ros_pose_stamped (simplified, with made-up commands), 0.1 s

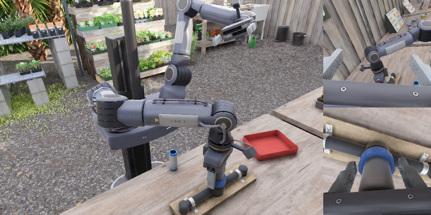R 596 -34 83, 0 0 -100, 37 -93 0, 69. L 403 187 448, 47 -88 -7, -82 -42 -38, 110. Base. Camera 939 -419 622, -75 44 -49, 53 85 -5
right_pose: {position: {x: 0.5958, y: -0.0341, z: 0.0826}, orientation: {x: 0.982, y: 0.190, z: 0.000, w: 0.000}}
right_gripper: {position: 0.0687}
left_pose: {position: {x: 0.4026, y: 0.1870, z: 0.4482}, orientation: {x: 0.543, y: -0.490, z: 0.643, w: 0.227}}
left_gripper: {position: 0.1100}
base: {forward: 0.0000, left: 0.0000, turn_left: 0.000}

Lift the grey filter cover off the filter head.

right_pose: {position: {x: 0.5958, y: -0.0338, z: 0.0968}, orientation: {x: 0.982, y: 0.189, z: 0.000, w: 0.000}}
left_pose: {position: {x: 0.4025, y: 0.1869, z: 0.4483}, orientation: {x: 0.542, y: -0.491, z: 0.643, w: 0.227}}
